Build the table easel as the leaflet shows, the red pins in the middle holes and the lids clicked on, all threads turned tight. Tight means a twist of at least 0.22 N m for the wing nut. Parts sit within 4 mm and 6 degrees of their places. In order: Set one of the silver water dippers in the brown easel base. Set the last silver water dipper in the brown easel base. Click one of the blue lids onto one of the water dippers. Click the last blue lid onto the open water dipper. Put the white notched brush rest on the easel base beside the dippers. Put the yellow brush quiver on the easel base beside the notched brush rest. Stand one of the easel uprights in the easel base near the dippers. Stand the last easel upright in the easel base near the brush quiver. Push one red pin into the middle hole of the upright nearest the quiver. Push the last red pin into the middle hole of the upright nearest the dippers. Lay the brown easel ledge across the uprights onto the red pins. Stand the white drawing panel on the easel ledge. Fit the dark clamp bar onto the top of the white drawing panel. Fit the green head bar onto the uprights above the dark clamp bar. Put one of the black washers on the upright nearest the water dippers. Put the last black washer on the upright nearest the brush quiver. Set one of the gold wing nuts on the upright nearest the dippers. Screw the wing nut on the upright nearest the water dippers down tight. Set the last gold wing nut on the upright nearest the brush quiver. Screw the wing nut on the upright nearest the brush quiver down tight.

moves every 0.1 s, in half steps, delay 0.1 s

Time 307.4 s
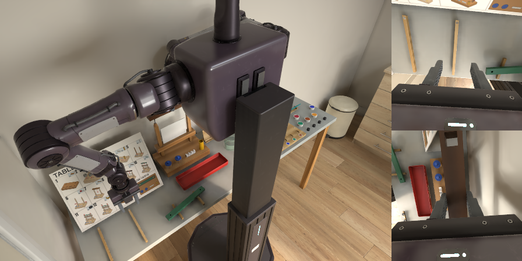C541 R455681498479597485442500581035e539592529 L417725390500600500581500558054e409592349

R504498499
hold
hold
hold
hold
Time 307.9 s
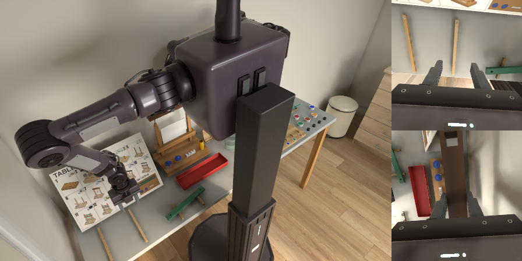C541 R455681498479597485442500581035e538592528 L418725390500600500581500558054e409592349

R506498502
R508496503
hold
hold
hold
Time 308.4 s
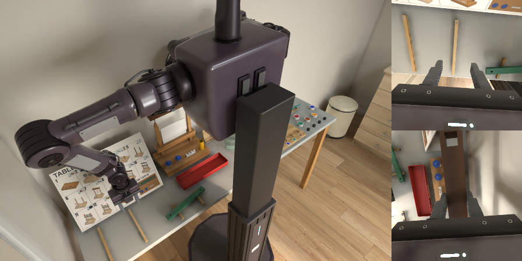C541 R455681499479597485442500581035e539592529 L418725390500600500581500558054e409592349

R503506499
R504514499
R504518499
R504516499
R504516499
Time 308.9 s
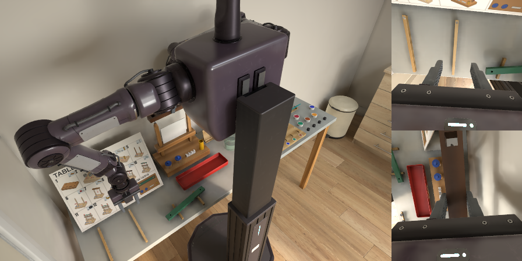C541 R455684499479597485442500581035e538594528 L418725390500600500581500558054e409592349

R503516499
R503510499
hold
R504498499
hold
R504500499
R503512499
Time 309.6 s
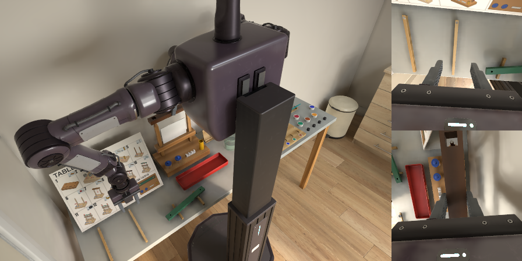C541 R455687499479597485442500581035e538595528 L418725390500600500581500558054e409592349

R503526499
R503532499
R503534499
R503542499
R504550499
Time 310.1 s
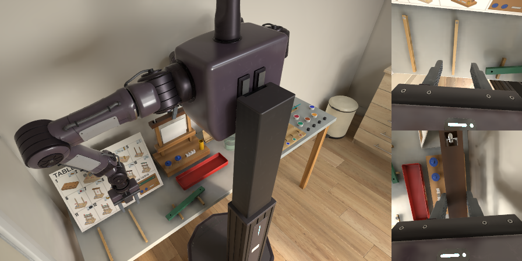C541 R455694499479597485442500581035e537599527 L418725390500600500581500558054e409592349

R504544501
R504532499
R503522499
R503516499
R503508499
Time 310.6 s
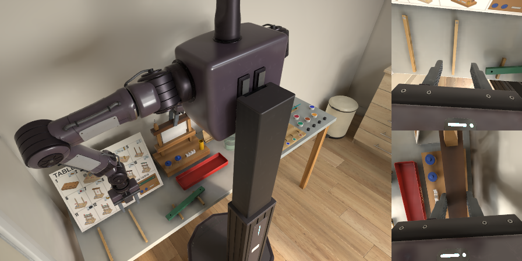C541 R455705499479597485442500581035e535604525 L418725390500600500581500558054e409592349

hold
hold
hold
hold
hold
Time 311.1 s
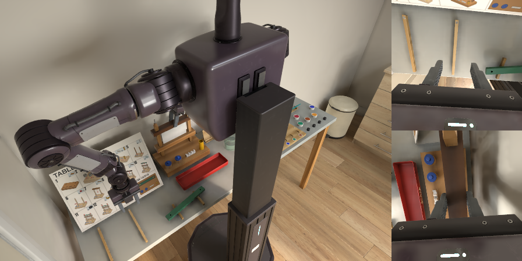C541 R455706499479596485442500581035e535605525 L418725390500600500581500558054e409592349

R504500499500500500511
hold
hold
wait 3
R504488501
R509470505
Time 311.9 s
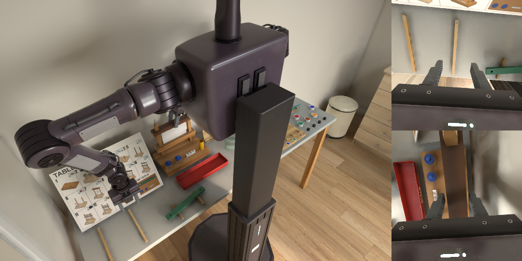C541 R456706499479597485442500581046e536605525 L418725390500600500581500558054e409592349

R513456506
R513452506
R511464506
R506482502
hold
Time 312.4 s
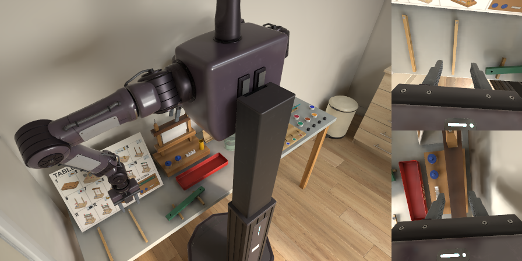C541 R458696500479597485442500581046e539600528 L418725390500600500581500558054e409592349

hold
hold
L525504508500516500488
L545512516500532500500
L552516520500538500500
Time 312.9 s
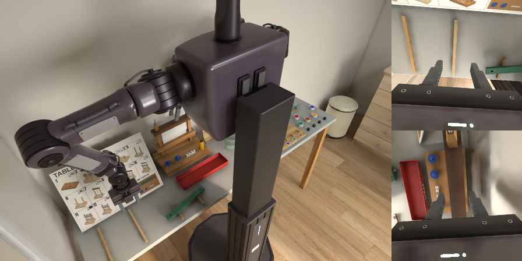C541 R458696500479597485442500581046e539600528 L419726391500600500584500554054e408593350

L552514520500538500500e488528530
L552514520500536500500
L554516516500536500500
L550516519500536500500
L551514518500536500500e494536530
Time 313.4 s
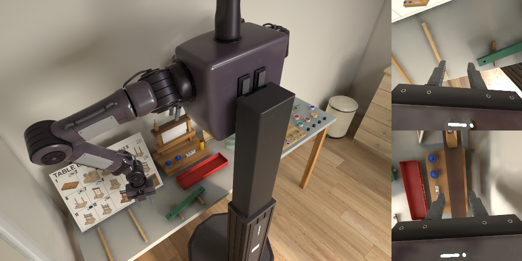C541 R458696500479597485442500581046e539600528 L435731397500600500598500518042e404602360

L550514519500536500500
L553514518500538500500
L550516519500538500500
L550516519500536500500
L551514518500536500500
